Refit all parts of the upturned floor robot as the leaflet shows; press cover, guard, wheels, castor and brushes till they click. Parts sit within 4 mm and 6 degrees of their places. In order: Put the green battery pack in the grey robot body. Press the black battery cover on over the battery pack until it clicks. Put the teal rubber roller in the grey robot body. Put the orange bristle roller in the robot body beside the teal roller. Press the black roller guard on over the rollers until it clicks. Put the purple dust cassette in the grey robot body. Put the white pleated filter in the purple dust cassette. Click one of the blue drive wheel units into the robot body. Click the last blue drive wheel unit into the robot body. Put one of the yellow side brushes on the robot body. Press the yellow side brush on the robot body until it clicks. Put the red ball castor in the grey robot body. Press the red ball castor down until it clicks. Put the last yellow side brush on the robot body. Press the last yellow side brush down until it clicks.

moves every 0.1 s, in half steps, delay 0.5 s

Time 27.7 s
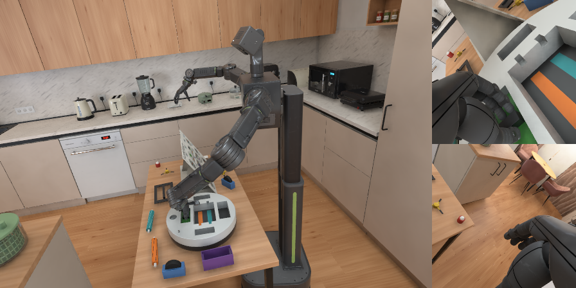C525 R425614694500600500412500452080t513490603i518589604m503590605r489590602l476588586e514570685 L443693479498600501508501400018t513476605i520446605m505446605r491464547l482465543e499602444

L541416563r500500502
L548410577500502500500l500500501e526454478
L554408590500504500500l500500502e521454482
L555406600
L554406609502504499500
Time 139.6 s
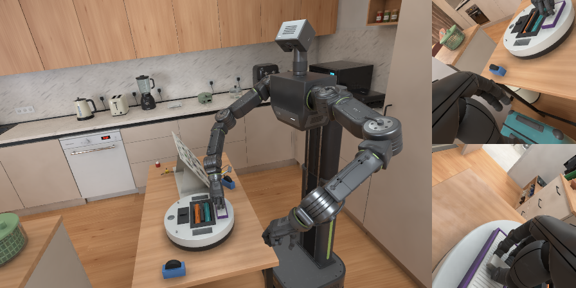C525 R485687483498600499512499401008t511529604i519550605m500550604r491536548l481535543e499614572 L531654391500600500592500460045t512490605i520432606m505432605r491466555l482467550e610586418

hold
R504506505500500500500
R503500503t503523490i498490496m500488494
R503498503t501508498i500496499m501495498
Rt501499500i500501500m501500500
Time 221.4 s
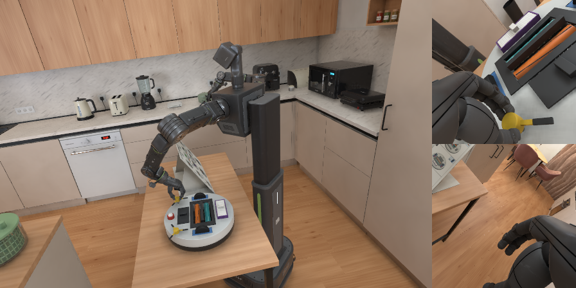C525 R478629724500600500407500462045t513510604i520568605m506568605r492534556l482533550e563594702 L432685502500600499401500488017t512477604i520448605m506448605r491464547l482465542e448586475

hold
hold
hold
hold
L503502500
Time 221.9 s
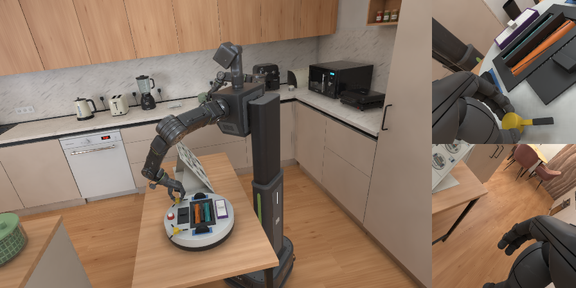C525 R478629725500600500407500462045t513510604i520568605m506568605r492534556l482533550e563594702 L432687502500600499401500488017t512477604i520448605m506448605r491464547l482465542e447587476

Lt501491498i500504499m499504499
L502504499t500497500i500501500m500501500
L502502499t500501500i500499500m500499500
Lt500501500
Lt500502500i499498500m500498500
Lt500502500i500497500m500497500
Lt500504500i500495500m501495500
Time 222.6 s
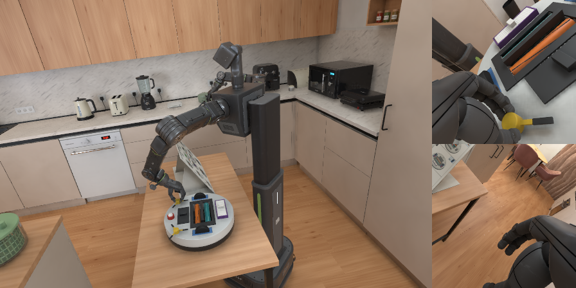C525 R478629725500600500407500462045t513510604i520568605m506568605r492534556l482533550e563594702 L432688502500600499401500488017t512478604i520448605m505448605r491464547l482465542e446588476

Lt500502500i500495500m501495500
Li500495500m501495500
Lt500499500
L503498500m500497501
L502488499
L499476498503500500500t500496500i500500501m499499501r500502508l501502508
L497476497t500494500i500504501m499504501
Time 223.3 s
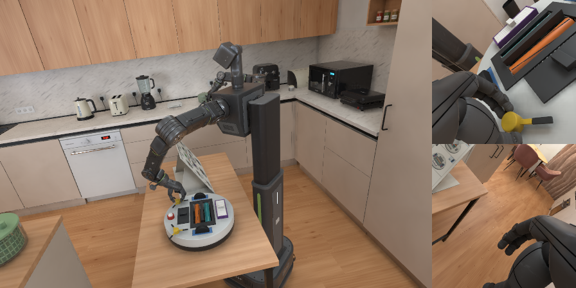C525 R478629725500600500407500462045t513510604i520568605m506568605r492534556l482533550e563594702 L431688502500600499401500488025t512482604i520444605m506444604r491464547l482465542e446588476

Li500505500
Lt500495500i500507500m500505500
Lt500496500i500507500m500506500
Lt500496500i500506500m500506500
Lt500496500i500507500m500506500
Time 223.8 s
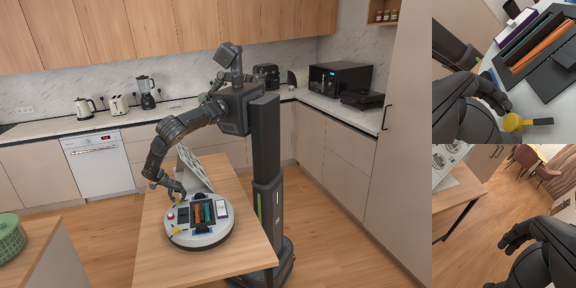C525 R478629724500600500407500462045t513510604i520568605m506568605r492534556l482533550e563594702 L431686502500600499401500488026t512479605i520441606m506441605r491466551l482467547e447587475

Lt500496500i500507500m500506500
Lt500495500i500507499m500506499
Lt500495500m500506500
Lt500495500m500504500
Lt500498500m500501500
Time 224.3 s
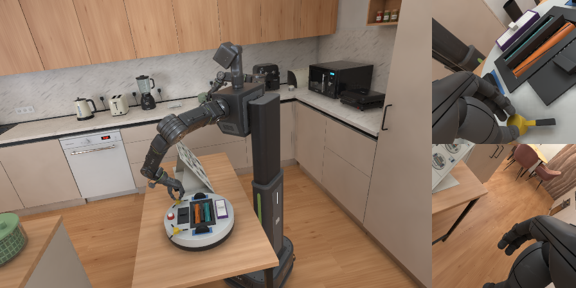C525 R478629725500600500407500462045t513510604i520568605m506568605r492534556l482533550e563594702 L431685502500600500401500488009t513472605i520451606m505450606r491466555l482467550e448586475

Lt501494498i499503499m500503498r500500499l500500499
Lt501489496i498505498m500505497r500500497l500500498
Lt501491497l501500498
Lt500496498i499502499m499502499l501500498
Lm499502499r500500498l500500498
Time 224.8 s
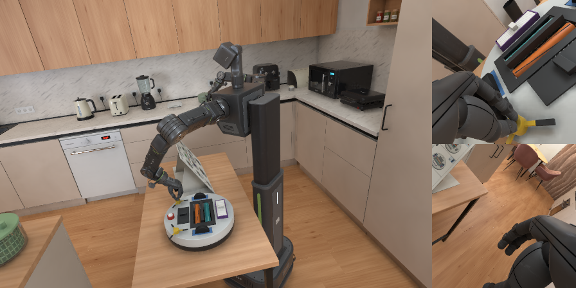C525 R478629725500600500407500462045t513510604i520568605m506568605r492534556l482533550e563594702 L431685502500600500401500488000t513467605i520458605m505457606r491466555l482467550e448586475

Lr500499498
L504502499t501496499l500499499
L504506499l500499499
L504512499
L502516499
L502520499t501490497i499505499m500504498
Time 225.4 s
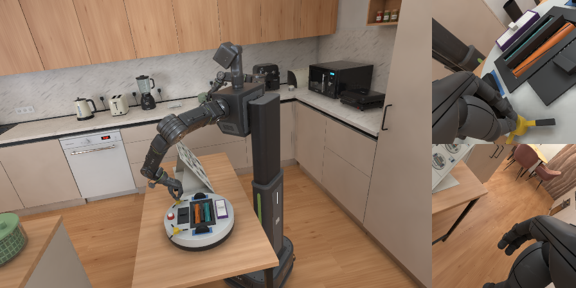C525 R478629725500600500407500462045t513510604i520568605m506568605r492534556l482533550e563594702 L431685502500600500401500488000t512465604i519458605m505458605r491466551l482467547e448586475

L502524499t503478489i497511495m499510494
L502528499t505467480i495517491m498516490r500499499l500500499
L502530499t505467479r500499498l500499498
L502530499503502500500t505468480
Lr500499498l500499498
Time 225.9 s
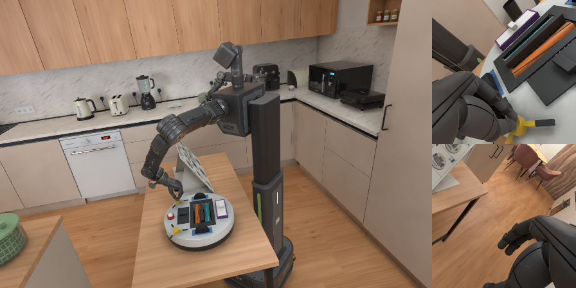C525 R478629725500600500407500462045t513510604i520568605m506568605r492534556l482533550e563593702 L431686502500600500401500488000t513465604i520458605m505459605r491465551l482466546e447587475

Lr500499498
hold
hold
L499516498
L499500498t505469481i496514492m499511492
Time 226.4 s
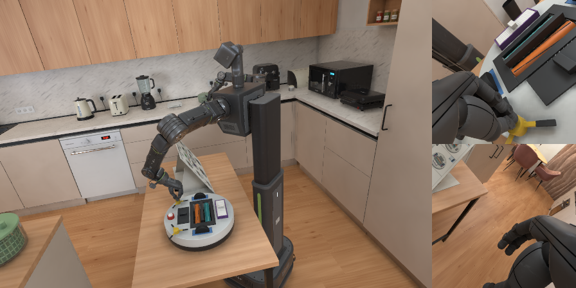C525 R479629725500600500407500462045t513510604i520568605m506568605r492534556l482533550e563593702 L432686502499600499401499488000t513463603i519461604m505463603r491464549l481465544e447587476

L500480497t502482491i499503498m500500498r500501501l501500501
L500460497502500499500t500511501i502483503m501478503r500502505l500501503
L502436499t500532502i502471502m501469503r500501505l501503505
L503422500t499536502i501473501m501469502r500501503l501502505e529452494
L504422502i499479498m500480500r500500502e521448500
L503430500r500500502e515446505
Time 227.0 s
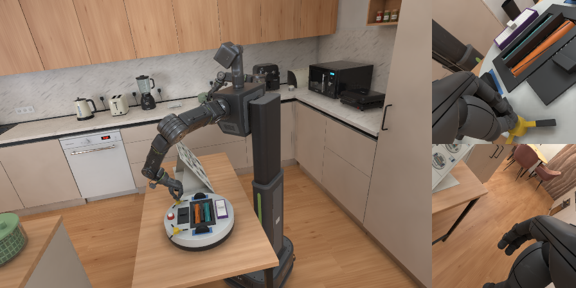C525 R478629725500600500407500462045t513510604i520568605m506568605r492534556l482533550e563594702 L431686502499600500401499488000t513463603i519461604m505463603r492464547l481465543e447587475

L500452500l500500501e510462505
Lr500500502l500500501
L502490499
hold
Lr500501501
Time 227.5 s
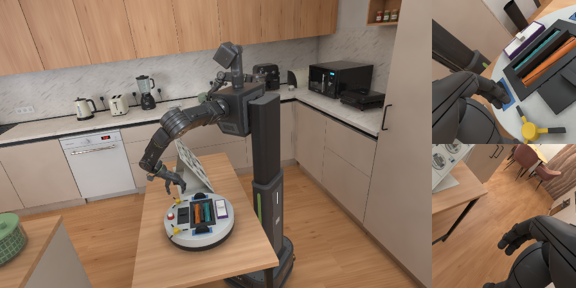C525 R478628725500600500407500462045t513510604i520568605m506568605r492534556l482533550e563593702 L431673502500600500401500488058t512496605i520426605m506425606r492466553l482467549e453578474

hold
hold
L502500499
hold
hold
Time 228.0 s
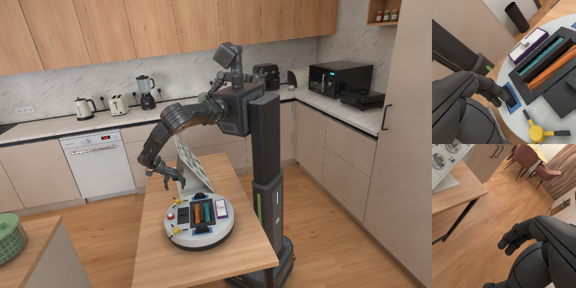C525 R478628724500600500407500462045t513510604i520568605m506568605r492534556l482533550e563594702 L431670502500600500401500488060t512497604i520425605m506424605r492466555l482467550e453576475

hold
hold
hold
hold
hold
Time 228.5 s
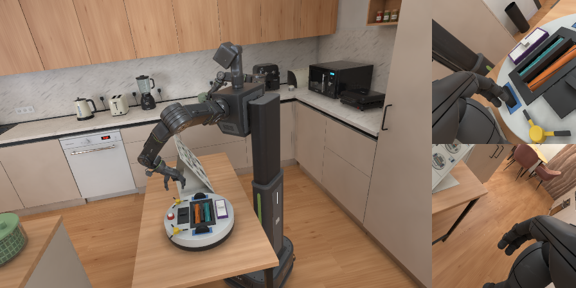C525 R478629725500600500407500462045t513510604i520568605m506568605r492534556l482533550e563594702 L431670502500600500401500488060t512497604i520425605m506424605r492467556l482467550e453576475

done
